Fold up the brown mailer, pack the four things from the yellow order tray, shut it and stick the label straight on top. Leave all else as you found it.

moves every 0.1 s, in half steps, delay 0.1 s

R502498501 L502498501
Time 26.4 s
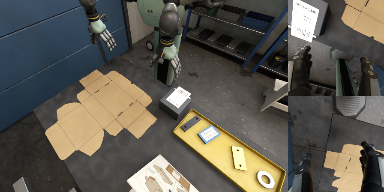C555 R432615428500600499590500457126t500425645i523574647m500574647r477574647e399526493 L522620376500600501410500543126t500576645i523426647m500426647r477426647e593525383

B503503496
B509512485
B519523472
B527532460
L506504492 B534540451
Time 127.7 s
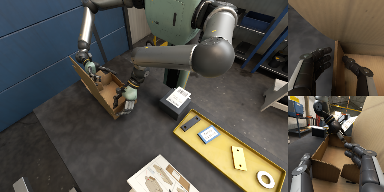C555 R435637379570508430433474430090t500423644i523530647m500531647r477552646e409588497 L462646331446567449431500572031t500525644i523478646m500476646r477477646e544558319

L494502505i500501501m500503501r500503501
L487504510t500496499r500503500
L490502507t500497501i500501500
Lt500499502
Lt500504503i500502500m500501500r500501500
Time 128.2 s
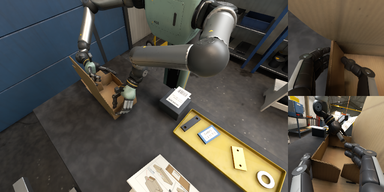C555 R435637379570508430433474430090t500423644i523530647m500531647r477552646e409588497 L460646332446567449431500572026t500521641i523477647m500477647r477477647e541559320

Lt500499501i500505499m500505499r500505499
Lt500497500
Lt500497500i500503499r500503499
L503500500505500506500t500492498i500505498m500506498r500505498
L505498496510500510500t500486495i500509497m500509497r500509497
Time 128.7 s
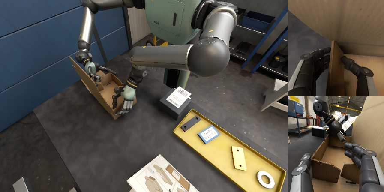C555 R435637379571508430433474430090t500423644i523530647m500531647r477552646e409588497 L460646332446567449431500572024t500522643i523479647m500479647r477479646e541559320

L508498493513502512500t500485494i500509497m500510497r500510497
L509498494513502512500t500485494i500510498m500512497r500513497
L509496494513500512500t500485494i500510498m500512497r500514496
L509496494513500512500t500482491m500511496r500514496
L508496493512500511500t500480490i500505498e547504488
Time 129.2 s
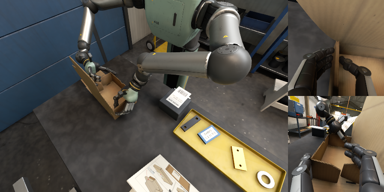C555 R435637379571508430433474430090t500423644i523530647m500531647r477552646e409588497 L461646331439566457432485572011t500516642i523488645m500486645r477484645e554561314

L508496493508500509500t500477488i500506498m500511496r500516495
L505496494505500506500i500505499
Lm500510497
L502496497500498503500i500504499
hold
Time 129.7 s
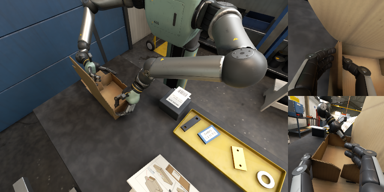C555 R435637379571508430433474430090t500423644i523530647m500531647r477551646e409588497 L462646330435566461434477571010t500516642i523491645m500488645r477484646e562562313

hold
L504496498495498496500
L505498496488496489500
L501498498485498486500
L499498502485498486500
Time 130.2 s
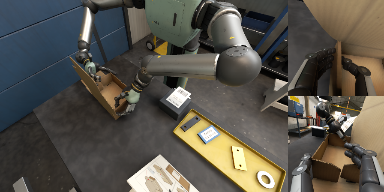C555 R436637379571508430433474430089t500423644i523530647m500531647r477551646e409588497 L462646330439566457432483571009t500515642i523491645m500488645r477486646e556561314

L499500502485498486500t500476487i500506498m500511496
L499502502487500488500
L501500498i500509497
L505500496i500511496
hold
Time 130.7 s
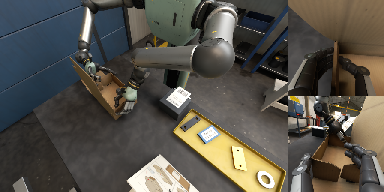C555 R435637379571508430433474430089t500424644i523530647m500531647r477551646e409588497 L462646330446567449431500572008t500513641i523487646m500487646r477487646e544559319

hold
hold
L505508496
L507516498498498499500
L507522498
L507530498
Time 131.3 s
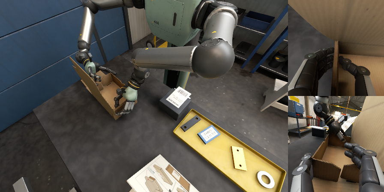C555 R435637379570508430433474430089t500424645i523530647m500531647r477551646e409588497 L462646330446566448430500572007t500513641i523488646m500488646r477488646e543559319

L507532498t500481491i500513495m500513495r500513495
L507536498
hold
hold
hold
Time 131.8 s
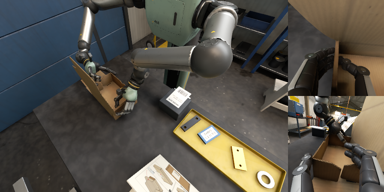C555 R435637379570508429433474430088t500424645i523530647m500531647r477551646e409588496 L462647330447566447429500571005t500512641i523490645m500489645r477489645e543560319

hold
hold
hold
hold
hold
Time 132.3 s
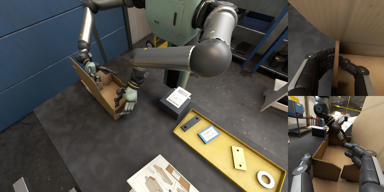C555 R435637379570508430433474430088t500424645i523530647m500531647r477551646e409588496 L462647329448567447429500570003t500511641i523490645m500490645r477489645e542560319

Lt500485493i500510496m500510496r500510496
Lt500490496i500507498m500507498r500507498
Lt500493497i500505498m500505498r500505498
Lt500495499i500504499m500504499r500504499
Lt500497499i500503499m500503499r500503499
Lt500498500i500503499
Li500502499m500503499r500503499
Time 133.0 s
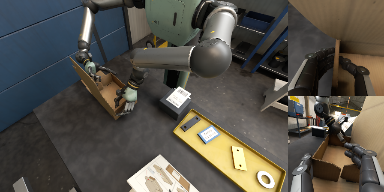C555 R435637379570508430433474430088t500424645i523530647m500531647r477551646e409588497 L462648330449569448429501570005t500512642i523489645m500489645r477489645e543560319

Lt500499499m500502499r500502499
Lt500499500r500502500
L504530498t500498500i500503500m500503500r500503500
L504536498
hold
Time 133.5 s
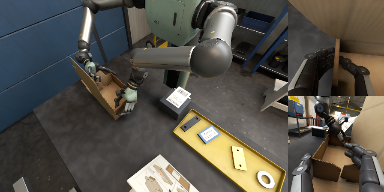C555 R435637379570508430433474430088t500424645i523530647m500531647r477551646e409588497 L463648330450570449429501570006t500513642i523489646m500489646r477488646e543560319

Lt500497500i500504499m500504499r500504499
hold
Lt500497499
Lt500498499i500503499m500503499r500503499
L501522498t500499500i500501500m500501500r500501500
L501514498t500501500i500499500m500499500r500499500
L501506498492506511500
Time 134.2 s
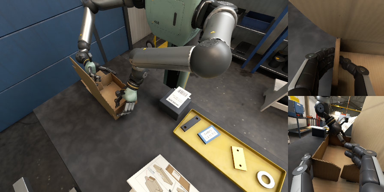C555 R435637379570508430433474430088t500424645i523530647m500531647r477551646e409588497 L463649330451571449429501570006t500513643i523489646m500489646r477489646e543560319

L502498497t500501500i500499500m500499500r500499500
L504494498t500501500i500499500m500499500r500499500
L503494500t500503500i500497500m500497500r500497500
L503496500t500508500i500491500m500492500r500492500
L503498500t500512501i500490500m500490500r500490500
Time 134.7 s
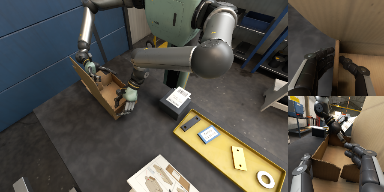C555 R435637379571508430433474430089t500424644i523530647m500531647r477551646e409588497 L463647330448568448430500571014t500517644i523486646m500486647r477486646e543559319

Lt500513501i500492500
Lt500511500m500495500
Lt500508500
Lt500502500i500499500
Lt500498500
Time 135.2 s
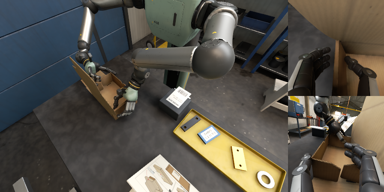C555 R435637379571508430433474430089t500424644i523530647m500531647r477551646e409588497 L463647330447567448430500572038t500532644i523477646m500476647r477477647e544559318

Lt500496500
Lt500495500
Lt500495501
hold
Lt500496500
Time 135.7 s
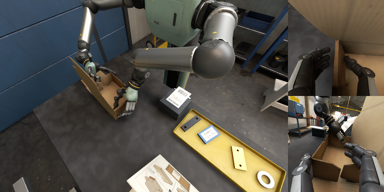C555 R435637379571508430433474430089t500424644i523530647m500531647r477551646e409588497 L463647330447567449431500572035t500529645i523476647m500476647r477476647e544559318

hold
hold
L501498498i500502500m500502500r500502500
L501498496t500499500i500505500m500505500r500505500
L501498496
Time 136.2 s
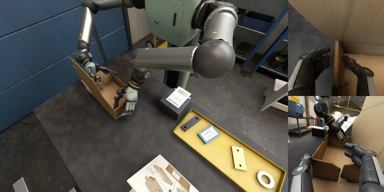C555 R435637379571508430433474430089t500424644i523530647m500531647r477551646e409588497 L463647330447567449431500572032t500527645i523477647m500477647r477477647e544559318

Li500505500m500505500r500505500
Li500505500m500505500r500505500
Li500505500m500505500r500505500
Li500505500m500505500r500505500
L501502498i500505500m500505500r500505500
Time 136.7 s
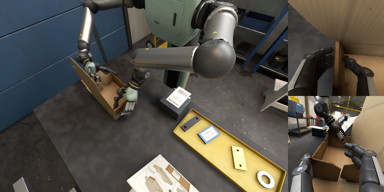C555 R435637379571508430433474430089t500424644i523530647m500531647r477551646e409588497 L463646329447567448430500572026t500528645i523484647m500484647r477484647e544559318

L501504498i500505500m500505500r500505500
L503506500i500505500m500505500r500505500
L503510500i500505500m500505500r500505500
L500514500i500501500m500501500r500501500
L500518500t500487496i500505497m500505497r500505497
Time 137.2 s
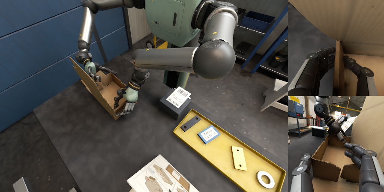C555 R435637379571508430433474430089t500424644i523530647m500531647r477551646e409588497 L463647329447567448430500572019t500527645i523490647m500490647r477490647e544560318

L500522500t500477491i500510495m500510495r500511495
L500524500t500471487i500515493m500515493r500515493
L502526501
L500526503t500481491i500514494m500515494r500515494
hold
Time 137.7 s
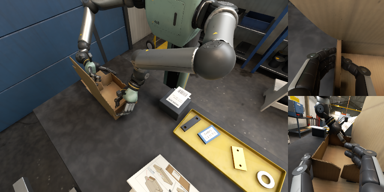C555 R436637379571508430433474430089t500424644i523530647m500531647r477551646e409588497 L463648329448568449430500571003t500514641i523493645m500493645r477493646e545560318

Lm500514494
Li500514494
Lt500483492i500513495m500513494r500514494
L500532503t500485494i500511496m500512496r500512495
L500536503t500487495i500510496m500511496r500511495
Lt500488495m500510496r500510496
Lt500489496i500509497m500509496
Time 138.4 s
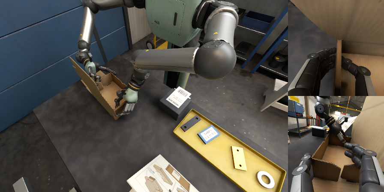C555 R436637379570508430433474430089t500424644i523530647m500531647r477551646e409588497 L463648329448568449430500571003t500515642i523494646m500494646r477493646e545561318

L500536503t500490496r500509496
hold
Lt500491497i500508497m500508497
Lt500492497i500507497m500507497r500507497
L499528504t500497499i500503499m500503499r500503499
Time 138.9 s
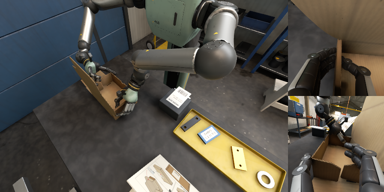C555 R436637379570508430433474430089t500424644i523530647m500531647r477551646e409588497 L463648329448569449430500571004t500515642i523494646m500493646r477493646e545561318

L499520504t500500499i500500501m500501500r500500501
L499510502t500501500i500499500m500499500r500499500
L499502502
L499496502t500501500i500500499m500500499r500500499e492496504
L499494502t500502500i500499499m500499499r500498499
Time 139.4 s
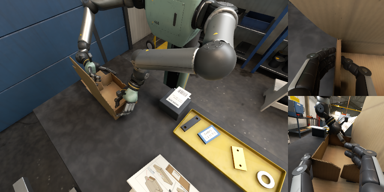C555 R435637379571508430433474430089t500423644i523530647m500531647r477551646e409588497 L463648329448569450430500572008t500517642i523491647m500491647r477491647e545560318

L499494502t500507500i500493499m500493499r500493499
Lt500511502i500487500m500487500r500487500
Lt500513502i500487500m500488500
Lt500512503i500493501m500493501r500493501
Lt500509501r500498500
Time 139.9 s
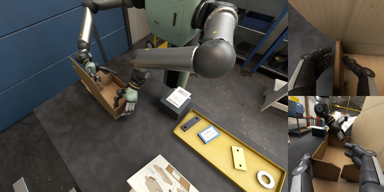C555 R435637379571508430433474430089t500423644i523530647m500531647r477551646e409588497 L463647329447567449431500572032t500529644i523479646m500479646r477479646e544559318

Lt500501500
Lt500497500
Lt500495500
Lt500495500
hold
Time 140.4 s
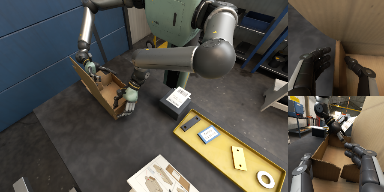C555 R435637379571508430433474430089t500423644i523530647m500531647r477551646e409588497 L463647329447567449431500572036t500531645i523478647m500478647r477478646e544559318

Lt500496500
hold
hold
hold
L501500498t500497499i500501500m500501500
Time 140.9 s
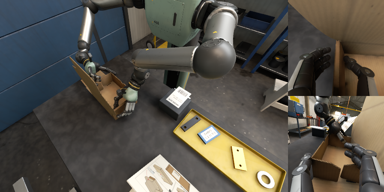C555 R435637379571508430433474430089t500423644i523530647m500531647r477551646e409588497 L463647329447567449431500572033t500528645i523478647m500478647r477478646e544559318

L501498498t500499500i500505500m500504500r500504501
Li500506500m500505500r500504500
Li500506500m500505500r500505500
Li500506500m500505500r500506500
Li500506500m500505500r500505500
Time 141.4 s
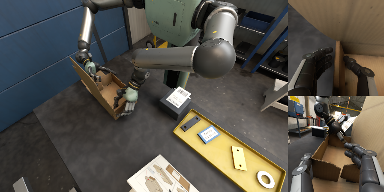C555 R435637379571508430433474430089t500423644i523530647m500531647r477551646e409588497 L463647329446567449431500572028t500528645i523484647m500483647r477482647e544559318

Li500506500m500505500r500505500
L503502500i500506500m500505500r500505500
Li500506500m500505500r500505500
L501504498i500502500m500505500r500505500
Li500501499m500506500r500506500
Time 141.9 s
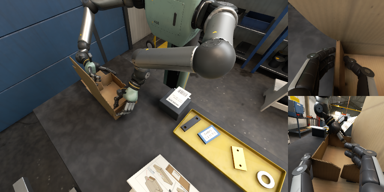C555 R435637379571508430433474430089t500423644i523530647m500531647r477551646e409588497 L463647329447567448430500572021t500529645i523491648m500490647r477490647e544559318

L500502500t500498499i500503498m500501499r500501499
Lt500487496i500509497m500505497r500505497
Lt500476491i500514494m500510494r500511494
Lt500471488i500517493m500515493r500515493
R503516502t500501501 Lt500480491i500516492r500514493
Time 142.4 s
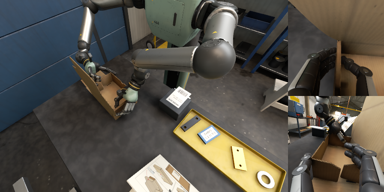C555 R436637379571508430433474430089t500423644i523530647m500531647r477551646e409588497 L463647329447567448430500572009t500520643i523493646m500493646r477493646e544559318

R505500504t500497498i500513502m500513502r500501501 L501500506t500488495i500515493m500513495r500513494
R508480506t500486490i500542498m500542498r500524497 Lt500491497i500513495m500511496r500511496
R509472512t500477483i500558489m500558489r500540490 Lt500493498m500509497r500510497
R504476518t500477482i500550484m500549484r500542484 Lt500493498i500510496m500507497r500508497
R486488535t500486489i500531485m500530485 L503500502i500508496r500507497
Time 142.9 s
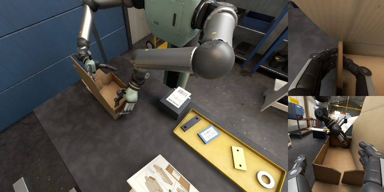C555 R436633380571509430432478430126t500408634i523577643m500577644r477580642e410586500 L463647329447567448430500572004t500518643i523497646m500496645r477496646e544559318

R470498550501500498500t500492493i500518488m500518488r500515489 Lt500493498i500507497m500506498r500506497
R473520539516504489500t500496496r500509494 Lm500505498
R489542514533508477500t500495495r500506496 Lt500493498
R502556501529506479500t500498497r500503498 Lt500494498r500505497
R504560501e497522475
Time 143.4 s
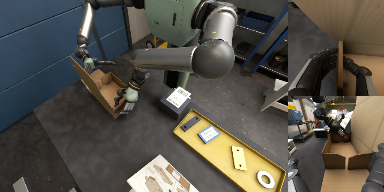C555 R431638389569511429428497430126t500398626i523602629m500601629r477603628e411586506 L463647329447567448430500572005t500519643i523497646m500496646r477496646e544559318

R500552500e495516471
R499536494e497518475 Lt500492498i500508497m500506498r500506498
R502520494
R502506497
hold
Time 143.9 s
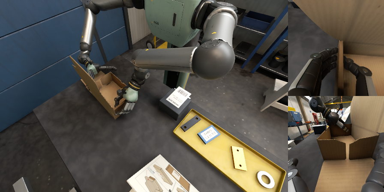C555 R431649388569512429428500430126t500399625i523602629m500601629r477603628e411590501 L463647329446567448430500572004t500519643i523497647m500497646r477497646e544559318

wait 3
Lt500501500i500495502m500492503r500495502
Lt500501500i500493503r500493503
Lt500499500i500493503m500492503r500493503
Lt500499500i500496501m500497501r500497501
Li500501499m500501500r500501499
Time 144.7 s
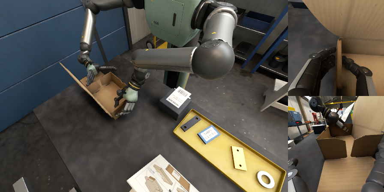C555 R431649388569512429428500430126t500399625i523602629m500601629r477603628e411590501 L463647329446567448431500572013t500521644i523492649m500490649r477491648e544559318

Li500503499r500503499
Li500503499
Lr500502499
Li500503499
Li500504498
hold
Li500504498
Li500504498
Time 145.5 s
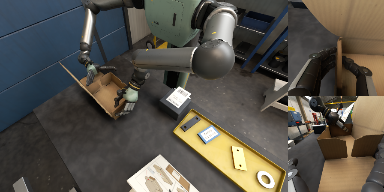C555 R431649388569512429428500430126t500399625i523602629m500601629r477603628e411590501 L463647329447567448430500572012t500521644i523494648m500491649r477493647e544559318

Li500505498
L503498502
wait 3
L500498503i500500501
L498496506500502500500
L497496508i500501500
L498496506i500502499
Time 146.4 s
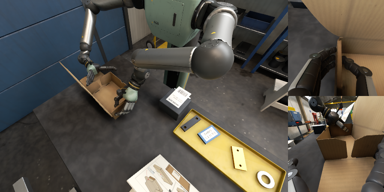C555 R431649388569512429428500430126t500399625i523602629m500601629r477603628e411590501 L462647330446567449431500572012t500521644i523493649m500491649r477493647e544559319

Li500504497
Lr500502500
hold
hold
Lt500483498i500501501r500500499
Lt500482497i500502501
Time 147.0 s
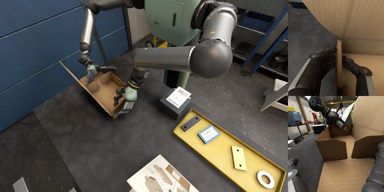C555 R431649388569512429428500430126t500399625i523602629m500601629r477603628e411590501 L462647331446567449431500572012t500521644i523493648m500491649r477493647e543559319

hold
Li500506499r500503498
Li500510496m500503498r500506497
Li500512494m500505497r500509496
Li500511495m500507497r500511496
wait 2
R486498489 L503508502t500497499i500507497m500504498r500502499
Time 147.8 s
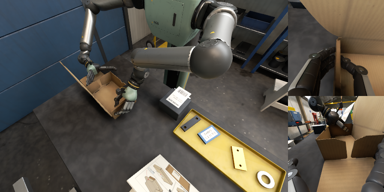C555 R431649388569512429428500430126t500399625i523602629m500601629r477603628e411590501 L462647330446567449431500572004t500514645i523492649m500491648r477492647e543559319

R469498479500498500500 L503516502500498500500t500493497i500509496m500506497r500504498
R473498469 L503524502500496500500t500490496i500510496m500507497r500505498
R485498464 L503532502
R499500464 L503540502i500510496m500507497
R511500468 L503544502
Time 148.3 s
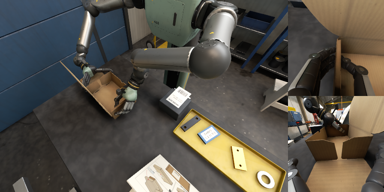C555 R425649383570512429429500430126t500399625i523602629m500601629r477603628e410593494 L462648331447567448430500571004t500514645i523492649m500492647r477492647e543560319

R517500475 L504542501
R517500478
R492500507 L498500499499500502500
R485500516
hold
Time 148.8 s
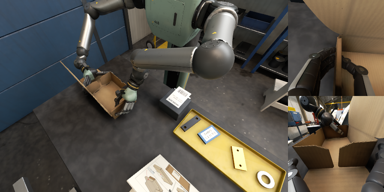C555 R427649377570512429429500430126t500399625i523602629m500601629r477603628e410594491 L462649331449572453431498572004t500514645i523492648m500492647r477491647e544560318

hold
hold
R503498500 L503500500
L504498498
hold
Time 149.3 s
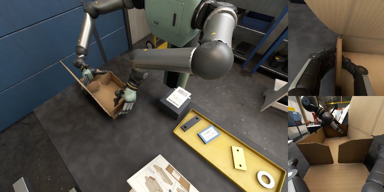C555 R426649378570512429429500430126t500399625i523602629m500601629r477603628e410594492 L461649331448570451431498572004t500514645i523493648m500492647r477492647e544560318

hold
hold
hold
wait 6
R508498493 L503502500490500500500t500488495r500506497
R512500487 L503504500484500501500m500507497
